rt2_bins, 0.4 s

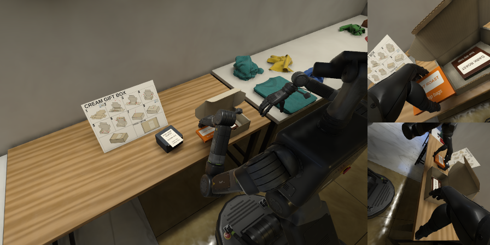R 338 -258 142, 0 0 -100, 31 95 0, 96, tips 16 -12 123, 21 106 124, 4 106 126, -13 107 122, -28 105 102. L 425 107 133, 2 0 -100, -100 0 -2, 86, tips 15 2 125, 21 -99 126, 4 -98 126, -13 -98 122, -28 -95 107. Base. Camera -130 574 943, 61 -33 -72, -52 -85 -4

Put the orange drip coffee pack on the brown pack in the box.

0 128 128 128 128 128 128 1 128 128 128 128 128 128 128 128 128 128 128 128 128 128 128 128 128 128 128 128 128 68 128 128 128 128 128 128 128 128 128 128 128 128 128 128 128 123 95 126
